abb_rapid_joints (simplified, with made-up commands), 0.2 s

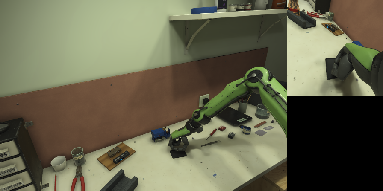R joints -41 132 101 8 135, 540 -337 18, -4 21 -98, 99 12 -1, 0, tips 18 36 106, 19 54 108, 6 43 68, -10 41 60. Torso joints 511. Camera 346 354 652, 43 -81 -40, -89 -45 -6
MoveAbsJ [-41.2,131.8,100.6,8.5,135.1], v10, fine, tool0;
g_MoveTo 0.0;
Set_thumb [17.8,36.4,106.0];
Set_index [18.9,54.0,107.5];
Set_middle [6.4,43.4,67.6];
Set_ring [-9.9,41.3,60.1];
Set_torso [511.4];

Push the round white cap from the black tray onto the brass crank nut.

MoveAbsJ [-41.5,131.8,100.6,8.2,135.1], v10, fine, tool0;
Set_thumb [17.9,38.5,105.0];
Set_index [19.5,52.0,106.0];
Set_middle [6.4,44.0,67.3];
Set_ring [-9.9,41.4,59.6];
Set_torso [520.5];
